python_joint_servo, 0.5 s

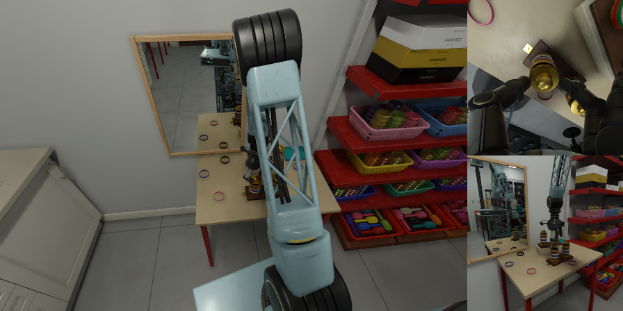R joints 1 35 -16 121 17 24 37, 592 -153 153, 1 -5 -100, 39 -92 5, 48, tips 0 -37 175, 30 120 161, 0 34 178, -30 125 157. Torso joints 542. Base. Camera 17 176 956, 66 -24 -71, -34 -94 0
arm.servo_j([0.023, 0.616, -0.285, 2.115, 0.299, 0.423, 0.638])
arm.gripper.move(0.048)
arm.move_thumb(0.000, -0.037, 0.175)
arm.move_index(0.030, 0.120, 0.161)
arm.move_middle(0.000, 0.034, 0.178)
arm.move_ring(-0.030, 0.125, 0.157)
torso.move(0.542)
base.move(0.000, 0.000, 0.000)

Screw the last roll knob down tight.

arm.servo_j([0.329, 0.593, 0.050, 2.126, -0.041, 0.381, -0.187])
arm.move_index(0.030, 0.123, 0.158)
